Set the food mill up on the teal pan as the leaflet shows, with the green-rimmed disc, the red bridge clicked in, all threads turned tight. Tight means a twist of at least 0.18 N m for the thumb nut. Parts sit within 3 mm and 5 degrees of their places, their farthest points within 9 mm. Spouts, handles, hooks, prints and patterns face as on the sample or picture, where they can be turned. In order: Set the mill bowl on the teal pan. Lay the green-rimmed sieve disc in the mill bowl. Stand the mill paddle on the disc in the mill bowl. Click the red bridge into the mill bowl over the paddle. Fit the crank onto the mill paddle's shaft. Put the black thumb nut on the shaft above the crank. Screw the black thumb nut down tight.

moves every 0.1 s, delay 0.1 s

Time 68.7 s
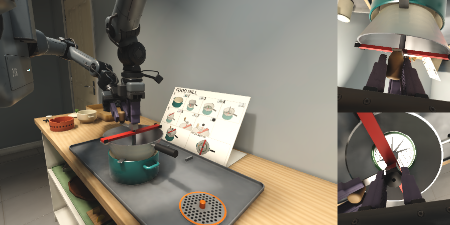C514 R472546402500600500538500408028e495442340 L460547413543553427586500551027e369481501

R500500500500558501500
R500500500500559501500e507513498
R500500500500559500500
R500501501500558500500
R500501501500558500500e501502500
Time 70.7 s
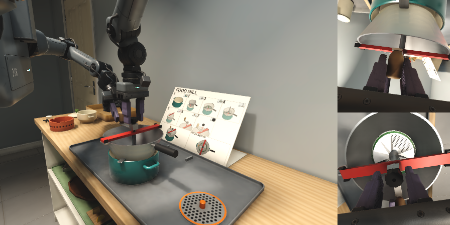C514 R472546402500600500447500415040e494440340 L460547413543553427586500551027e369482501

R500499500500442500500
R500500500501442500500e489486502
R500500500501443500500
R500500500500443500500
R500500500500442500500e487487504
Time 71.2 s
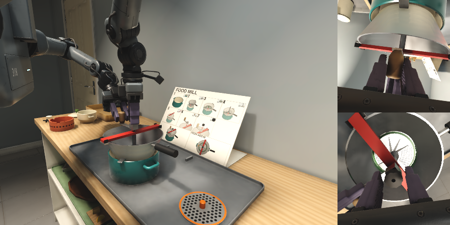C514 R472546402500600500552500414040e488433342 L460547413543553427586500551027e369481501

R500499500500442500500
R500500500500442500500
R500500500500443500500e485488504
R500500500501443500500
R500500500501442500500
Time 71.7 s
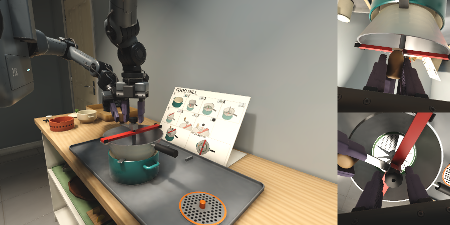C514 R472546402500600500600500507040e480426344 L460547413543553427586500551027e369482501

R500500500500442500500e483488506
R500500500500443500500e489493504
R500500500500443500500e495497502
R500500500500442500500e501501500
R500499501500442500500e501500500
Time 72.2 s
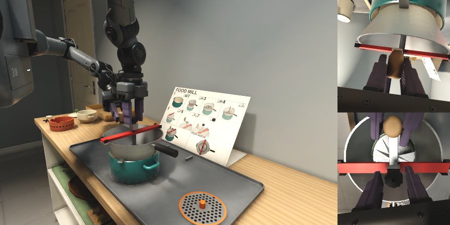C514 R472546402500600500539500592040e476423345 L460547413543553427586500551027e369481501

R500500500500443500500e500500500
R500500500500446500460
R500500500500464500500
R500500500500483500500
R500500500500494500500
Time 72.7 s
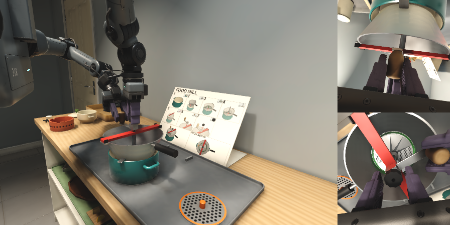C514 R472546402500600500454500589040e474422346 L460547413543553427586500551027e369481501

R500500500
hold
hold
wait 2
R500500500500525500500
R500500500500550500500
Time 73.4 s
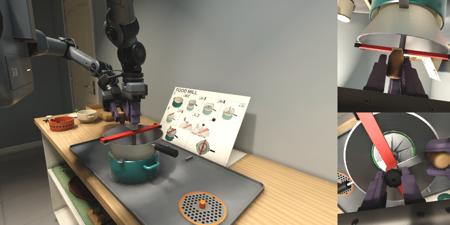C514 R472546402500600500456500590029e475423346 L460547413543553427586500551027e369481501

R500500500500557500500
R500500500500558500500
R500500500500558500500
R500500501501558500500e514511495
R500500501501558500500
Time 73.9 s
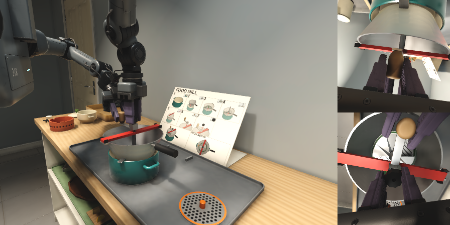C514 R472546402500600500559500581029e484429343 L460547413543553427586500551027e369482501

R500500500500558501500
R500500500500558501500e513512495
R500500500500558500500
R500500500500559500500
R500500500500559500500e512513497
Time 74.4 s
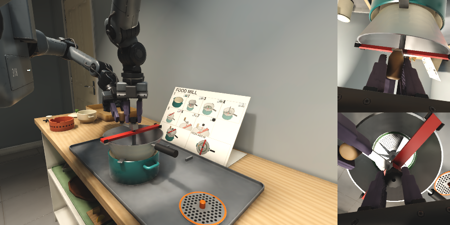C514 R472546402500600500599500483029e491437341 L460547413543553427586500551027e369482501

R500500500500558500500
R500500501500558500500
R500500500500558500500e508512497
R500500500501558500500
R500500500501558500500
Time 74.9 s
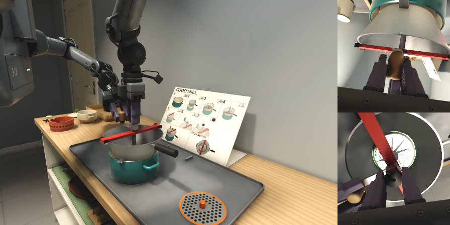C514 R472546402500600500529500404029e496444340 L460547413543553427586500551027e369482501

R500500500500558501500e507512499
R500500501500558501500
R500500500500558500500
R500500500500559500500e506512499
R500500500500559500500e501501500
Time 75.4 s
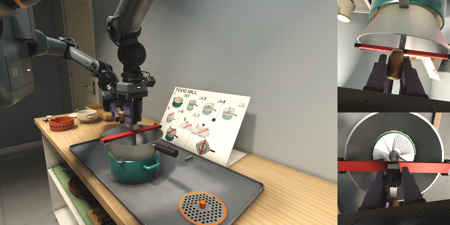C514 R472546402500600500427500431029e500451339 L460547413543553427586500551027e369481501

R500500500500558500500e500499500
R500500500500558500500e502504499
R500500500500558500500e500500499
R500500500500554500511e500499500
R500500500500533500500
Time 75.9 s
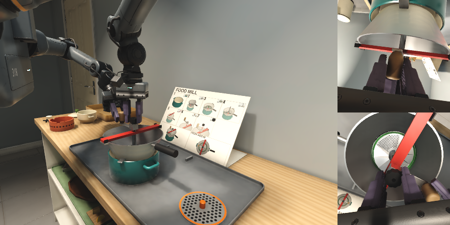C514 R472546402500600500406500533029e500451339 L460547413543553427586500551027e369481501

R500500500500507500500
R500500500500478500500
R500500500500455500500e495489500
R500500500500445500500
R500500500500443500500e493486500
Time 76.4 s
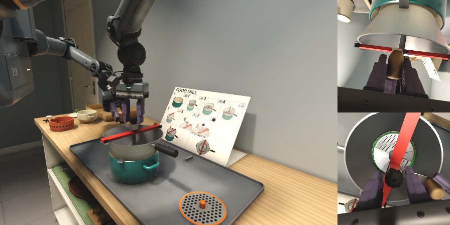C514 R472546402500600500402500518040e499449339 L460547413543553427586500551027e369481501

R500500500500443500500
R500500500500443500500e492486501
R500500500500443500500
R500499500500442500500
R500500500500443500500e490486502
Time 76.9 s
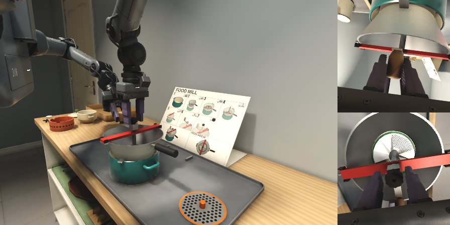C514 R472546402500600500447500415040e495441340 L460547413543553427586500551027e369482501

R500500500500443500500
R500500500500443500500
R500500500500443500500e489486502
R500500500500443500500
R500499500501442500500
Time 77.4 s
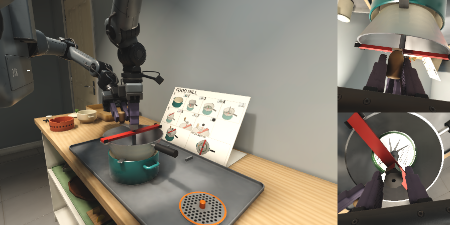C514 R472546402500600500541500409040e490435341 L460547413543553427586500551027e369482501

R500499500501443500500e487486503
R500500500500443500500
R500500501500443500500
R500500500500443500500e485488504
R500500499500443500500
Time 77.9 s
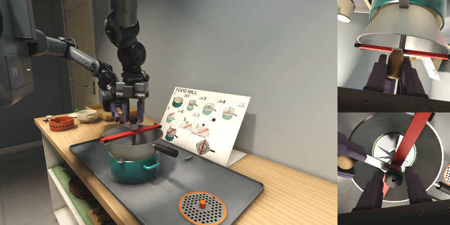C514 R472546402500600500600500495040e483428343 L460547413543553427586500551027e369481501

R500500500500443500500
R500500501500443500500
R500500500500443500500e493496502
R500500500500443500500e501500498
R500500500501443500500
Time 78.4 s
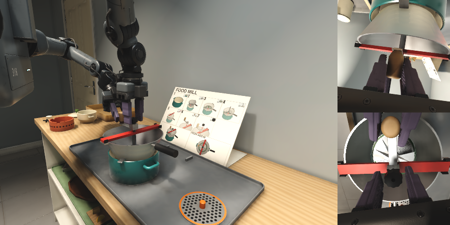C514 R472546402500600500542500591040e476424345 L460547413543553427586500551027e369482501

R500500500500443500500e500499500
R500500500500446500460
R500500501500464500500
R500500500500483500500
hold
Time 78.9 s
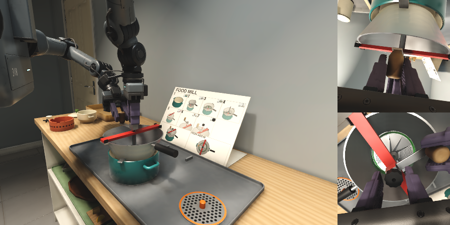C514 R472546402500600500460500591040e474423346 L460547413543553427586500551027e369481501

R500500500500499500500
hold
hold
hold
hold
R500500500500525500500
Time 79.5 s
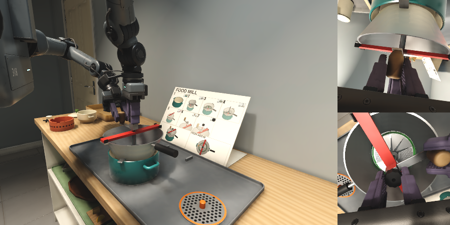C514 R472546402500600500455500589028e474422346 L460547413543553427586500551027e369481501

R500500500500549500500
R500500500500557500500
R500500500500558500500
R500500500500558500500
R500500500500558501500
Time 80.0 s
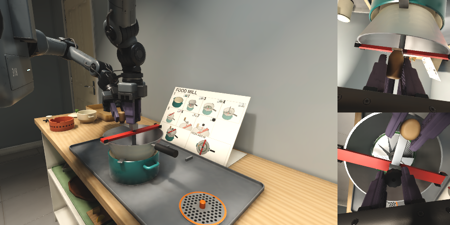C514 R472546402501600500553500585028e483428343 L460547413543553427586500551027e369481501

R500500500500558501500e514512495
R500500500500558500500
R500500500500558500500
R500500500501558500500e513513496
R500500500501558500500
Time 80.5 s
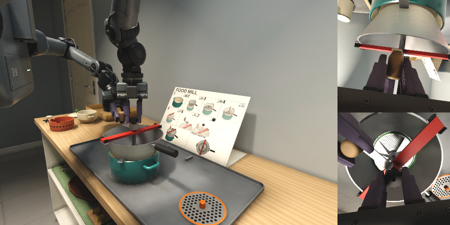C514 R472546402500600500600500502028e489434342 L460547413543553427586500551027e369482501

R500500500500559501500
R500500500500558501500e509513497
R500500500500558500500
R500500500500558500500
R500500500500558500500e509512498
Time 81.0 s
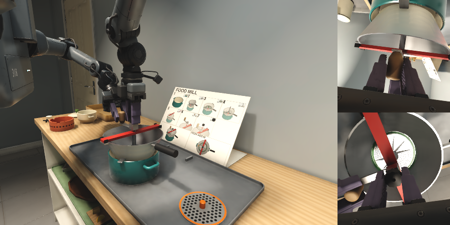C514 R472546402500600500546500411028e495442340 L460547413543553427586500551027e369482501

R500500500500558500500
R500500501500559500500
R500500501500559500500e507512498
R500500500501558500500
R500500500501558500500e505510498
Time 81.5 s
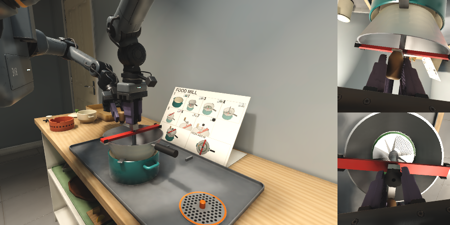C514 R472546402501600500432500426028e500450339 L460547413543553427586500551027e369481501

R500500500500558501500e500500500
R500500501500558501500
R500500500500558500500e501503500
R500500500500558500500e498497500
R500500500500554500512
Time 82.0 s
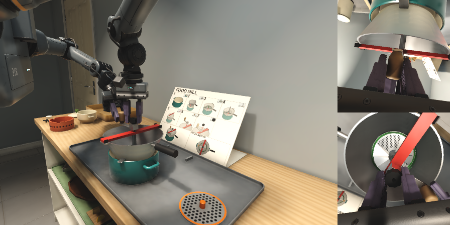C514 R472546402500600500401500517028e501452339 L460547413543553427586500551027e369481501

R500500500500533500500
R500500500500507500500
R500500500500480500500e497493500
R500500500500460500500
R500500500500451500500
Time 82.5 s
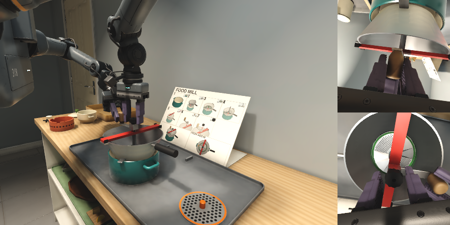C514 R472546402500600500403500525040e500450339 L460547413543553427586500551027e369482501

R500500500500449500500e494487501
R500500500500449500500
R500500500500449500500
R499500500500449500500e493487501
R500500500500449500500
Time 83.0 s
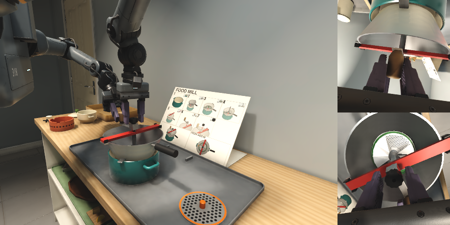C514 R472546402500600500425500434040e496444340 L460547413543553427586500551027e369481501

R500499500500449500500
R500500500500449500500e491487501
R500500500501449500500
R500500500500449500500
R500500500500449500500e490487503
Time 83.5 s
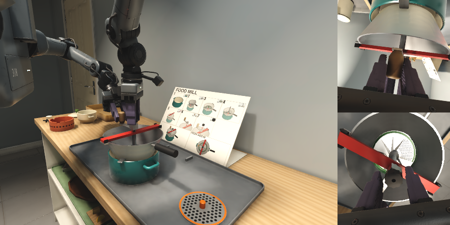C514 R472546402500600500502500400040e493438340 L460547413543553427586500551027e369482501

R500499501501449500500
R500500500500449500500
R500500499500452500460
R500500500500467500500
R500500500500485500500e495495501
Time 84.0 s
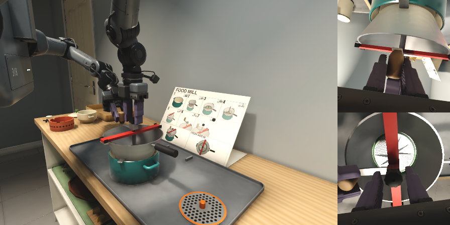C514 R472546402500600500583500444038e487432342 L460547413543553427586500551027e369481501

R499500501501495500500
R500499500
R500499500500500500500
hold
hold
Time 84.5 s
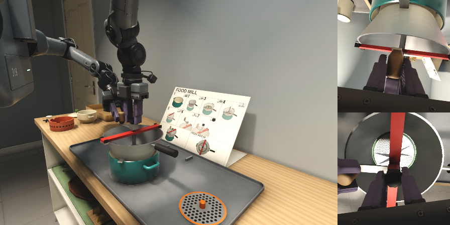C514 R472546402500600500585500448028e486431342 L460547413543553427586500551027e369482501

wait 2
R500500500500522500500
R500500500500543500500
R501500500500550500500e510510497
R500500500500550500500
R500500501500550500500
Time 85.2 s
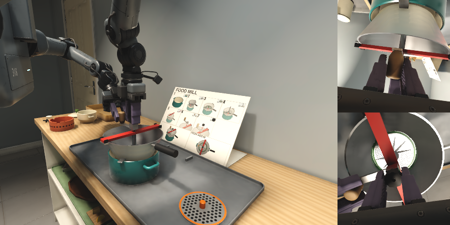C514 R472546402500600500540500409028e491436341 L460547413543553427586500551027e369481501

R500500501500551501500e509512498
R500500500500551501500
R500500500500550500500
R500500500500550500500e508511498
R500500500500551500500
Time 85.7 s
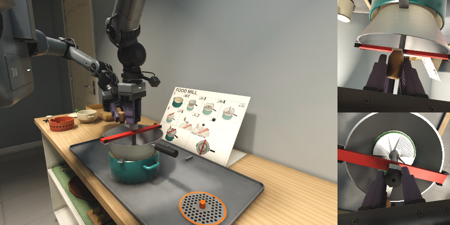C514 R472546402500600500448500414028e495442340 L460547413543553427586500551027e369481501

R500500500500551501500
R501500500500549501500e507511497
R501500501500543501500
R500500500500537500500
R500500500500527500500
